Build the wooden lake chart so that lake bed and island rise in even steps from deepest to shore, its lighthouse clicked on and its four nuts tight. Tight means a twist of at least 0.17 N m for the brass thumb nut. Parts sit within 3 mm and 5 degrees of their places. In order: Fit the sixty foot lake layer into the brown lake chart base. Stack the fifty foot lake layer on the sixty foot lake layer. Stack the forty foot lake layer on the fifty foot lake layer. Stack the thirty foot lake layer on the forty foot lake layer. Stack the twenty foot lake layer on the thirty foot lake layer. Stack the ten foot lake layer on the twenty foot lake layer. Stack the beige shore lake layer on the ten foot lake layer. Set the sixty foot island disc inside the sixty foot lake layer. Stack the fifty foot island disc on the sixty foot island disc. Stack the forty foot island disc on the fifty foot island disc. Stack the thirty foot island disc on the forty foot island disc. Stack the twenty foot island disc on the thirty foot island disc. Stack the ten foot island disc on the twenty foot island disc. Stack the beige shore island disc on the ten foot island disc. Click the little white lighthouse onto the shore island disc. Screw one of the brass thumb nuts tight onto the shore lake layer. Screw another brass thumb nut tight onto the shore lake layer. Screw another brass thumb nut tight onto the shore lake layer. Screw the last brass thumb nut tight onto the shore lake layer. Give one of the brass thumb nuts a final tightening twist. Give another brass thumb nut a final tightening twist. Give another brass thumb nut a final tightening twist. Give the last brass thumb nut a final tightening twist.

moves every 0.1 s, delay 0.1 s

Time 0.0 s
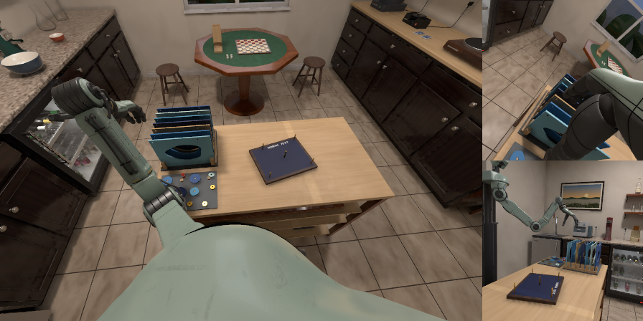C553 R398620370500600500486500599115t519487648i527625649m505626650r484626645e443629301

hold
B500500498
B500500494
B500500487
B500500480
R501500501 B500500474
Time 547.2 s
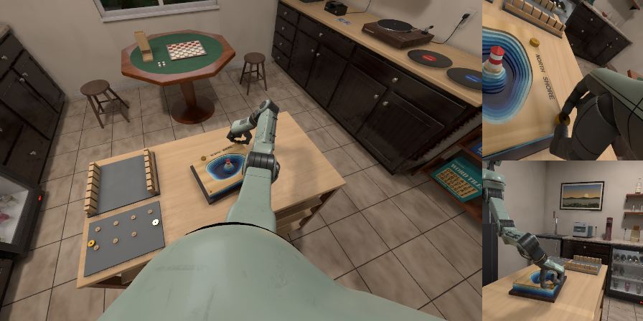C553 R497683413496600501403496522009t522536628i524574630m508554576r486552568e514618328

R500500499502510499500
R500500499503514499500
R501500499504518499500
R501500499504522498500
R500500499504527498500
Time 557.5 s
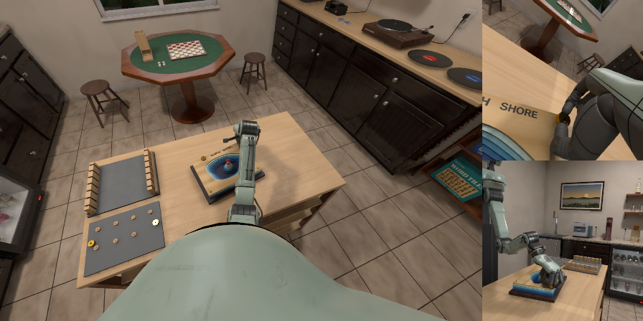C553 R498683413501600505488495599008t522537628i524574631m508553576r486551568e500650297

R500500498501532504500
R500500498501532506500
R500501498502532506500
R500501498504532506500
R499501498504532506500
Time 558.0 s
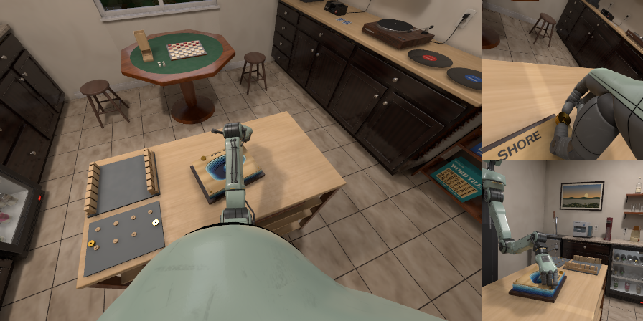C553 R498683412494599508548496588008t522537628i524574630m508553576r486551568e494651296

R499501499504532505500
R499501499505533504500
R498501499505534503500
R498501499503535502500
R498500499502535501500
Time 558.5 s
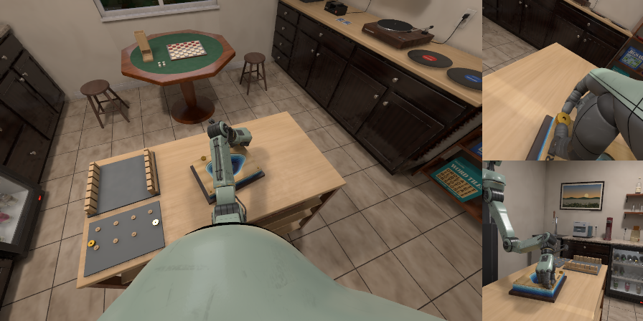C553 R497683412495597522590495542008t522537628i524574631m508553576r486551568e488648300

R498500500501533500500
R499501500500530500500
R499500501499526500500
R499500501499522500500
R499500501499519501500
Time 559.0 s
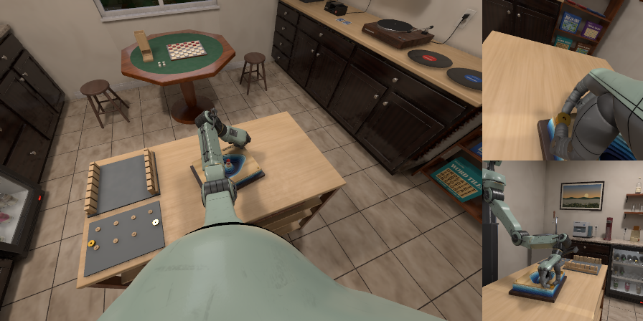C553 R497683412509597523599495484008t522537628i524574631m508553576r486551568e480634316

R500500500498514501500
R500500500499508501500
R500500500500504501500
hold
hold
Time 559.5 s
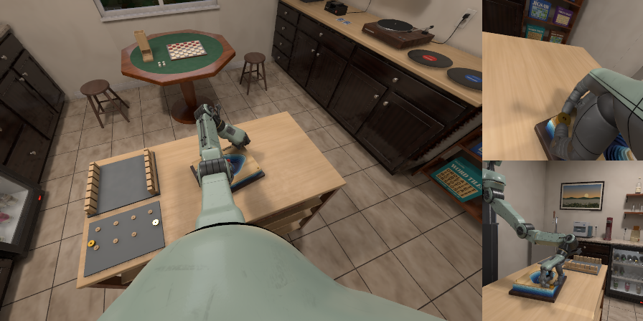C553 R497683412513597520592496462008t522537628i524574631m508553576r486551568e478622325

R500499500500499500500t501506498i501494497r500501499
R500498500t500502499i500497499r500501500
R500498500500499500500t500499500i500501500r500499500
R500498500500498500500r500499501
R500498500500498500500t500499500
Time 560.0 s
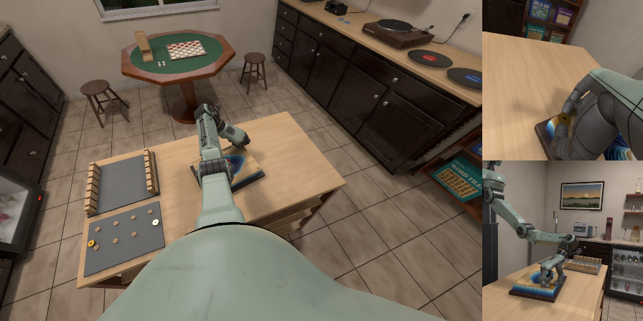C553 R497683412512597519593496463009t522536628i524575631m508553576r486551568e479622324

R500498500501496500500t500499500i500501500
R500499500501490500500t500497500i500503499
R500499500501484499500t500495499i499505499
R501499500502480499500t500497500m500500502r500500501
R501500499501476500500t500499500m500499507r500498506
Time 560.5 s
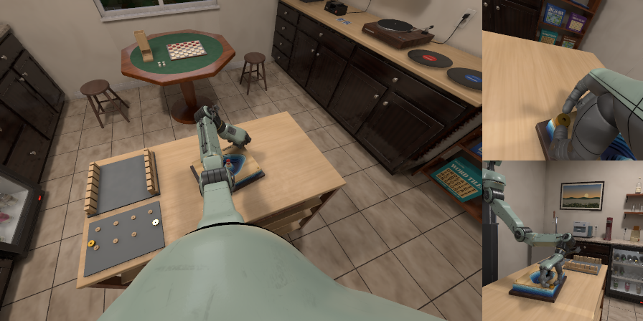C553 R497682412510597522597496478015t522532628i523579630m508553576r486551568e480630318

R502500499500472500500m500498509r500498507
R502500500500468500500m500499509r500498507
R501501500498466499500m500500506r500500506
R501500500497465499500
R501500501496466498500m499501502
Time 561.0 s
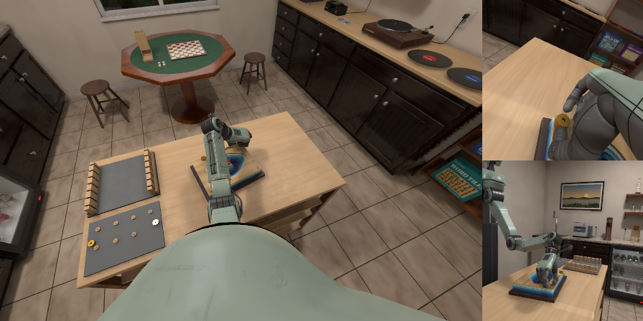C553 R497682412496598521592495539016t522531628i523581630m508552588r486548578e488648300

R501500501496466497500r500500501
R501500501496467496500
R501500501496467495500
R500500501496468494500
R500500501497468493500
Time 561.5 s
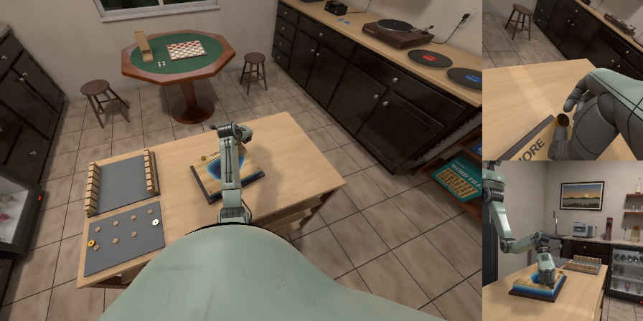C553 R498682412493599510555495583017t522531628i523581630m507553589r486548580e493651296

R500500502498468494500
R500500501498468495500
R500499501499468496500
R500500501500468495500
R500501500501468494500
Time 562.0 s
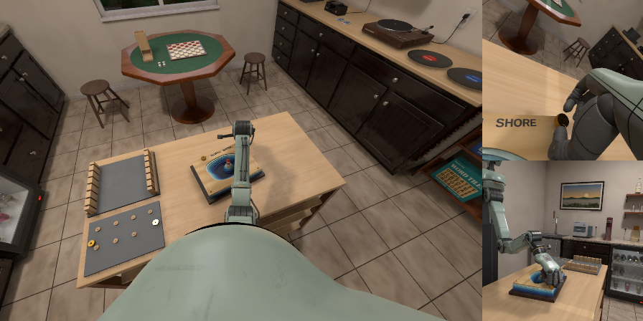C553 R498682413501600504497496600017t522531628i523581630m507553589r486548580e499650298

R500500500503467493500
R500500501504467492500
R499500500505467491500
R499500500507467492500
R500500500508467493500
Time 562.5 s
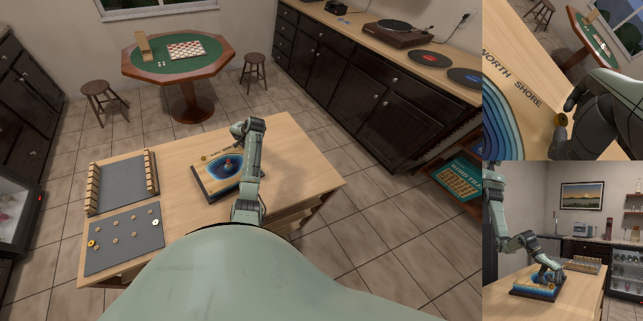C553 R498682413511598514438496578017t522531628i523581630m507553589r486548580e504647302

R500500499508467494500
R500500500508466496500
R500500500506466498500
R500501500504466499500
R500502500502469499500
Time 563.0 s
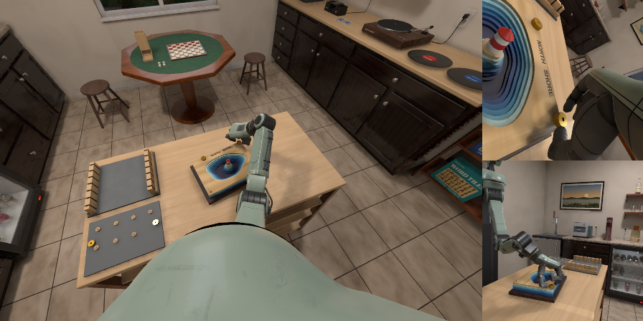C553 R497682414502593536402496518017t522531628i523581630m507553589r486548580e511639311

R501502500500474500500
R500502500498478500500
R499501500497482500500
R499501500498487499500
R500500500499492499500
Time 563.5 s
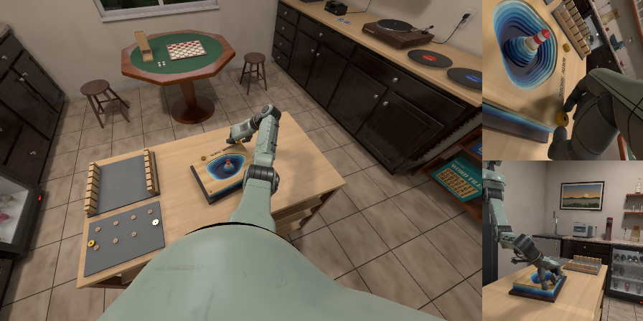C553 R496683414488593533403495477017t522531628i523581630m507553589r486548580e514625323

R500500499499496500500
hold
hold
hold
R500500500500501500500t500503500i500497500
Rt500505500i500496500
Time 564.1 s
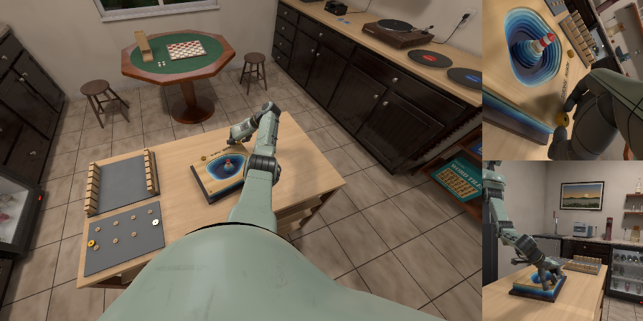C553 R496683414485594531405495469017t522531628i523581630m507553589r486548580e515620326

R500499500500501500500i500496500
Ri500495500
R500500500500501500500t500497500i500495500
Rt500497500i500498500
R500500500500502500500t500501499i500499499m500500499r500500499
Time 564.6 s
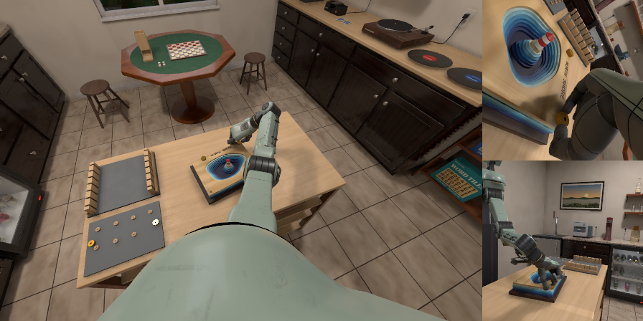C553 R496683414486594531404495471010t522535629i523576631m507553589r486548580e515621326

R500500500501504500500t501506498i501496497m501500496r500500496
R501501500502509500500t501508498i501494497
R501500500502515500500t501506498m500500496r500500496
R501500500501521500500t501506498i501493498m500500496r500500497
R500500500501525500500t501506498m500500496r500500497
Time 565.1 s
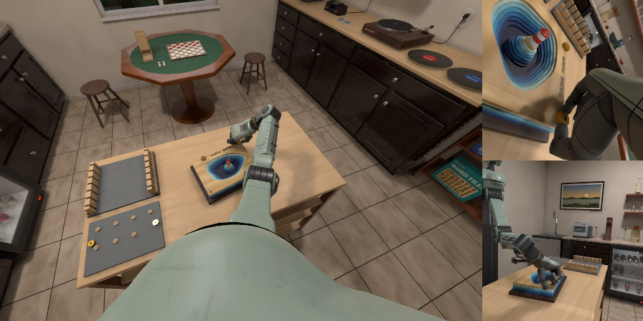C553 R497683414491593535401496485008t522537628i524575629m508553585r486549575e513629319

R500500500499529500500m500500496r500501497
R501500500497533501500i501493497m500500496r500501497
R501500500495534502500r500501497
R501500500493534503500m500500497r500501497
R501500500492534505500
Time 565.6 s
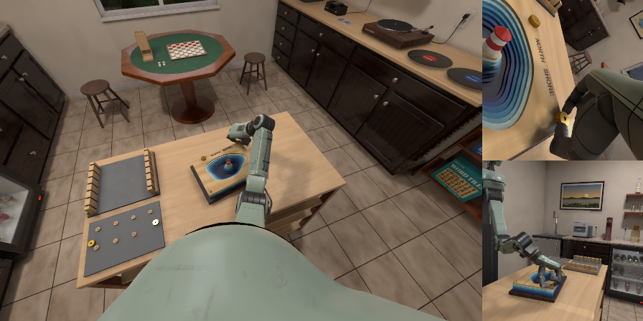C553 R498683414509595530409496541008t522537628i524575630m508553579r486550571e508644305

R501500500492533507500m500501498r500501498
R501500500493533508500
R501501499494533509500
R501501499495533509500
R501500499497533508500
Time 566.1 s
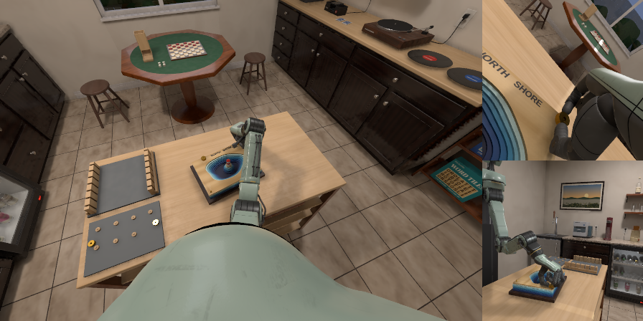C553 R498683413508599509452496588008t522537628i524575630m508554576r486551568e503648300

R501500499499532507500
R500500499500532506500
R500500499500532505500
R500500499501532505500
R500501499502532506500
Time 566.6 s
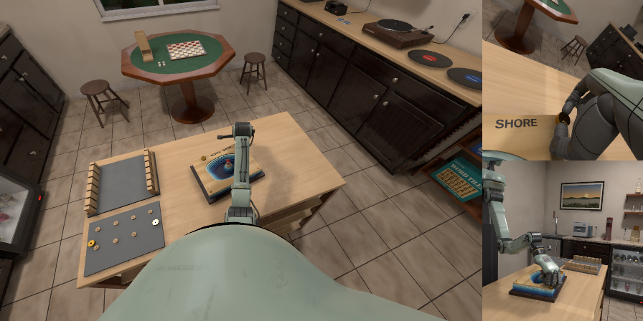C553 R498683412498600505519495598008t523537628i524574630m508554576r486551568e497651296

R500500499502532506500
R500500499503532506500
R499501499504532506500
R499500499505533505500
R499500499505533504500
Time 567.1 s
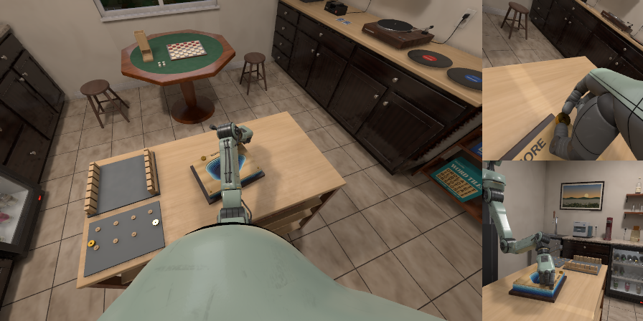C553 R498683412492599513568495573008t523537628i524575630m508554576r486551568e492651296

R498501499505534503500
R498501499504535502500
R498500500502534501500
R498500500501533500500
R499501500500530500500
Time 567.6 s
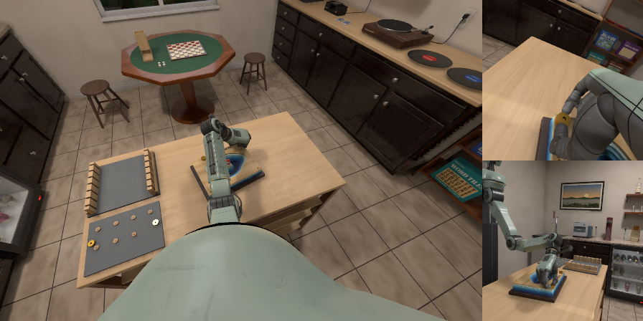C553 R497683412500597525598495517008t522536628i524574630m508554576r486551568e484644305

R499501501499526501500
R499500501498522501500
R499500501498519501500
R500500501499514501500
R500500500499509501500
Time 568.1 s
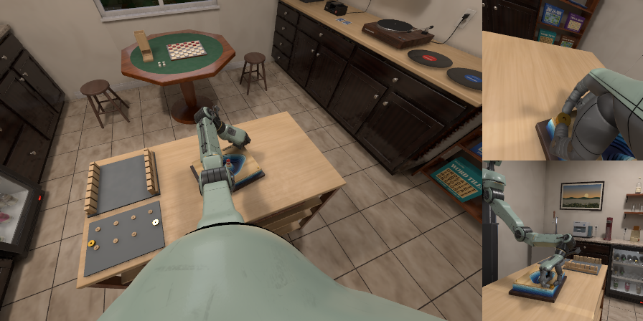C553 R497683412512597521595495470008t522537628i524575630m508554576r486551568e479626321

hold
hold
R500499500t500505498i501494498r500501500
R500498500500499500500t500502499i500498499
Rt500499500i500501500r500499500
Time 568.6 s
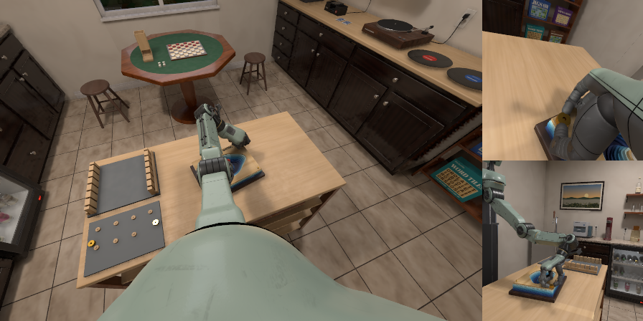C553 R497683412513597519593496462008t522536628i524575630m508554576r486551568e478621325

R500498500500499500500r500499500
R500498500500497500500t500499500i500501500
R500499500501495500500t500499500
R500499500501490500500t500497500i499503499
R501499500501485500500t500496500
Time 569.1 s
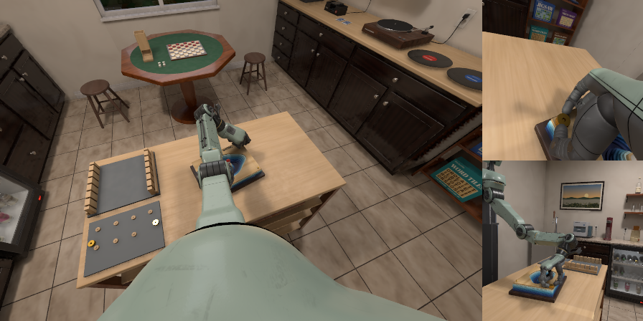C553 R497682412511597521595496469011t522535628i524576630m508554576r486551568e479627321

R501499500502480500500t500498500i499504500m500499503r500499502
R501500499501476499500t500499500m500499507r500499506
R501500499500472499500m500498509r500499508
R501500500500468500500m500499508r500499507
R502500500498466500500m500500506r500499506
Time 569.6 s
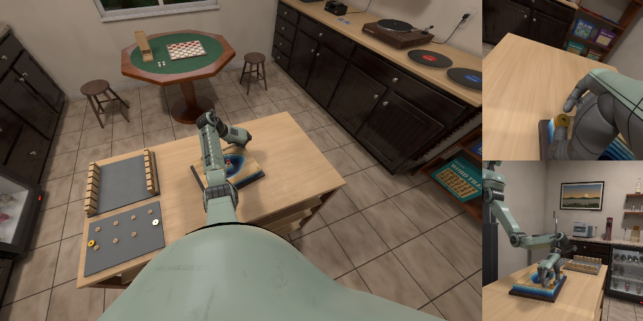C553 R497682412503597524600495507016t522532628i523581630m508552583r486549573e483640309

R502500500497465499500m500501504
R501500501496465498500
R500501501496466497500r500500501
R500500501496467496500
R501500501495468495500
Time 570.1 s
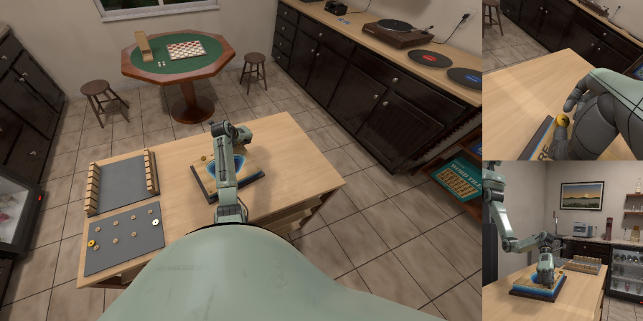C553 R497682412492599515574495567016t522532628i523581630m508553589r487548579e491650297

R501500501496468494500
R500500502497468494500
R500500501498468494500
R500500501499468495500
R500500501500468496500
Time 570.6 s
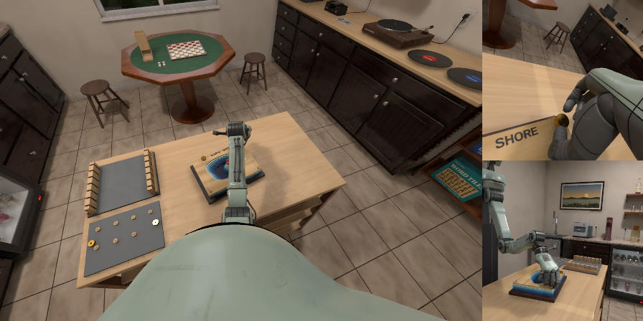C553 R498682412498600505521496598016t522532628i523581630m508553589r487548579e497651297

R500500501500467495500
R500500500501467494500
R500500500502466492500
R499500501504466491500
R499500500506467491500
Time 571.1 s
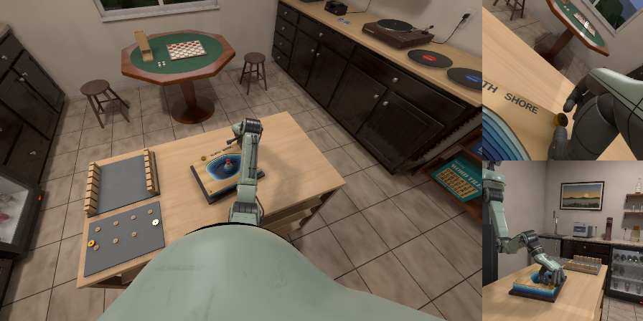C553 R498682413507599508459496591016t522532628i523581630m508553589r487548579e502648300

R500500499507467492500
R500500500508467493500
R500500500508467495500
R500500500507466496500
R500500500506466498500
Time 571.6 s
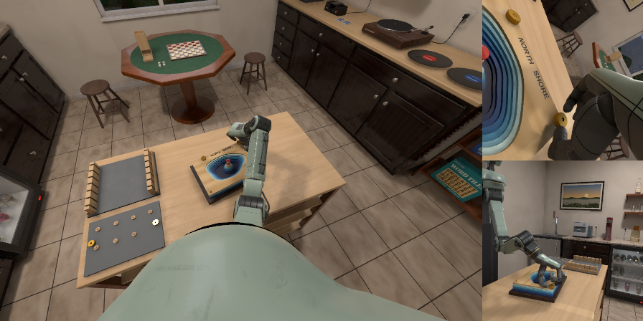C553 R497682414510595530409496542016t522532628i523581630m508553589r487548579e508643306

R500501500504467499500
R500502500501470500500
R500502500499474500500
R500502500499478500500
R500501500498482500500
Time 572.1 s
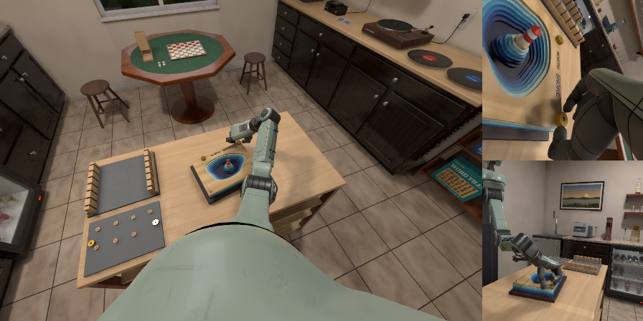C553 R497682414493593536401496491016t522532628i523581630m508553589r487548579e513632317

R500501500498488499500
R499500500498493499500
R499500500499496500500
R500499500
hold
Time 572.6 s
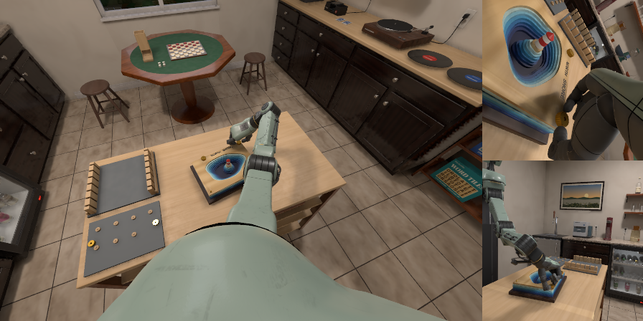C553 R496683414486594531405496470016t522532628i523581630m508553589r487548579e515619326

hold
R500500500500501499500t500502500i500499500
R500500500500502499500t500505500i500495500
R500500499
Ri500495500
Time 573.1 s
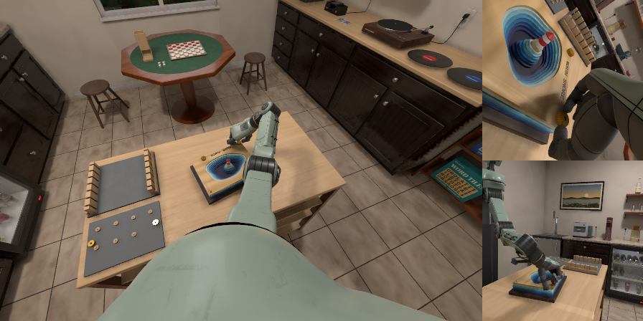C553 R496683414487594532404496471012t522534628i523578630m508553589r487548579e514621326

Rt500497500i500498500
Rt501500499i501498499m500500499r500500499
R500501500500502501500t501503498i501495497m500500496r500500497
R500501500501504501500t501507498i501493497r500500496
R500500500502510500500m500500496
R501500500502516500500t501507498i501493498m500500496r500500497
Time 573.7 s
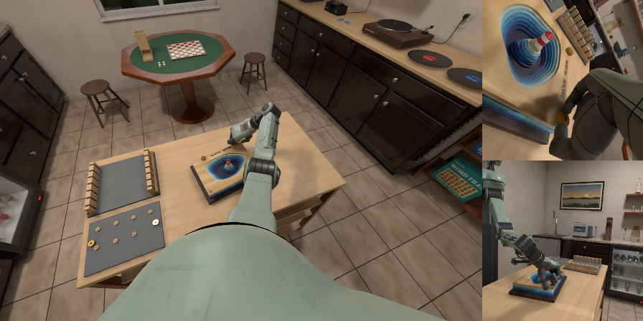C553 R496683414487594532404496474008t522536628i524575629m508553586r487548577e514623324

R501500500501521500500m500500496r500500497
R500500500501525500500m500500496r500500497
R500500500499529500500i501492497m500500496r500501497
R501500500497533501500r500501497
R501501500495534502500m500500497r500501497
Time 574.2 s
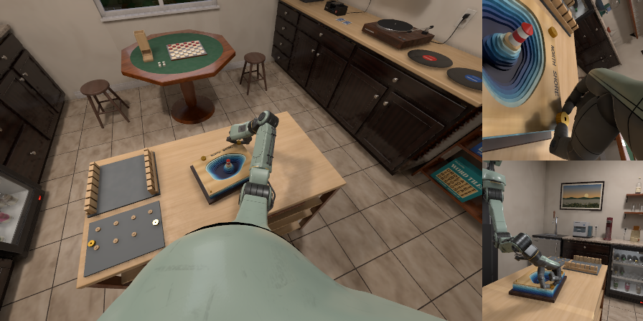C553 R497683414502594535401496516008t522537628i524575630m508553580r487549572e510639310

R501500500493534503500
R501500500492533505500m500501498r500501498
R501501500492533507500
R501501500493534508500
R501501499494534509500r500501499
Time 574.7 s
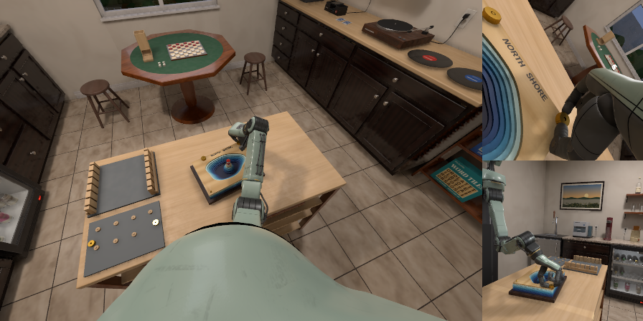C553 R498683413511598517431496572008t523537628i524575630m508554576r486550568e505646302

R501501499495533509500
R501501499497532508500
R501500499498532507500
R501500499499532505500
R500501498500532504500
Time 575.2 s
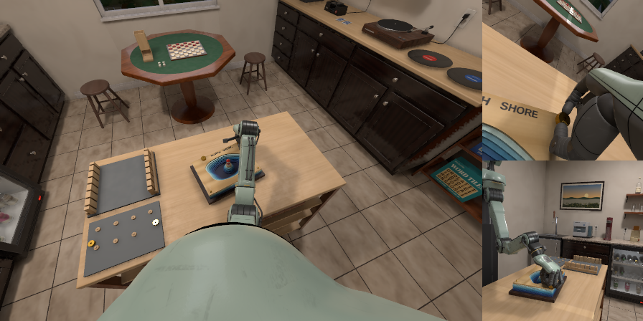C553 R498683413501600504488496599008t523537628i524575630m508554576r486551568e500650298

R500501498501532504500
R500501498502532506500
R500501498503532507500
R500501498503532506500
R499501498504532505500
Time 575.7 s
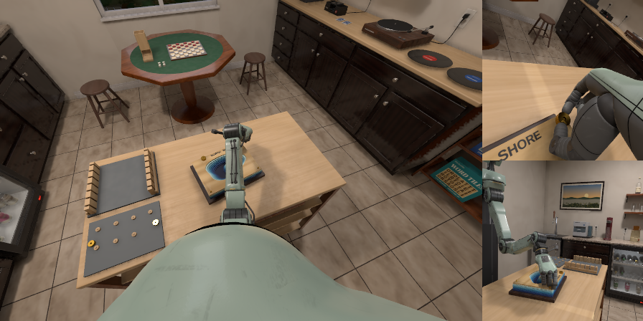C553 R498683412494599509548495588008t523537628i524575630m508554576r486551568e495651295

R499501499504533505500
R499501499505533504500
R499501499505534503500
R498500499504535502500
R498500499502534501500
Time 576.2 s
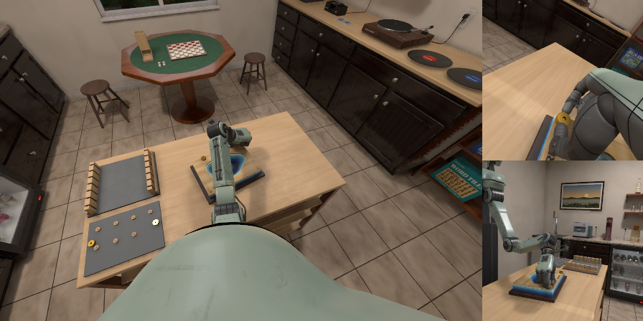C553 R498684412495597522591495542008t523536628i524574630m508554576r486551568e488648300

R498501500501533500500
R499501500500530500500
R499500500499526501500
R499500501499522501500
R499500501499519500500
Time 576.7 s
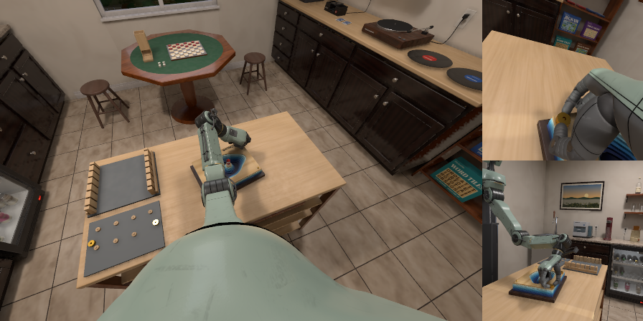C553 R497684412509597523599495483008t523536628i524574630m508554576r486551568e480633316

R500500500499513500500
R500500500499508501500
R500500500499504501500
hold
hold
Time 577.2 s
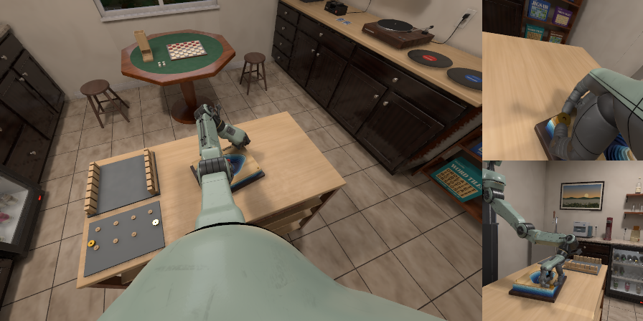C553 R497684412513597519592495462008t523536628i524574630m508554576r486551568e478621325

R500499500t499505498i501494497
R500498500500499500500t500502499i501497499
Rt500499500i500501500
R500498500501499500500
R500498500501498500500t500499500
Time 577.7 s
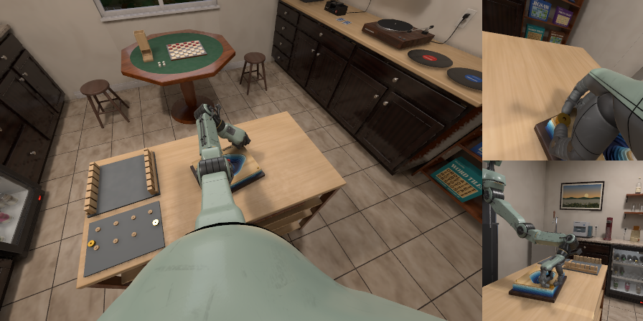C553 R497683412513597519593495463010t523535629i524576631m508554576r486551568e478621325

R500499500500495500500t501499500i500501500
R500498500501490500500t500497500i499503499
R501499500502484500500t500496499i499504499
R501499499501480500500t500497500i500504500m500499503r500499502
R501500499501476500500t500499500m500499507r500499506
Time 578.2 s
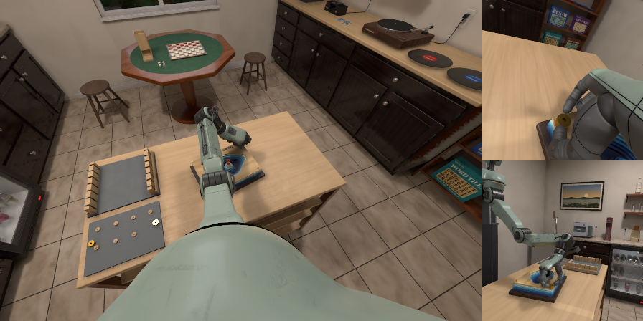C553 R497682412509597523598496481016t523532628i523579630m508554576r486551568e480630318

R501500500501472500500m500498509r500497508
R502500500499469499500m500499508r500498508
R502500500498466499500m500500506r500499506
R501501500497465499500i499500500
R501500500496465498500t499500500m500501502r500500502
